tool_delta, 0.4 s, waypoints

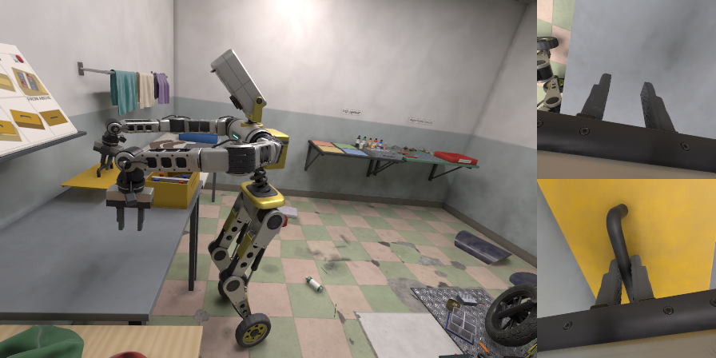R -740 466 1137, -26 97 -2, 96 26 9, 13. L -355 438 634, -7 100 0, -97 -7 -23, 39. Base. Camera 1400, 5 35 94, 99 -13 0

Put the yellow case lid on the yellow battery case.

R504575391500500500487 L500500500 B500500500
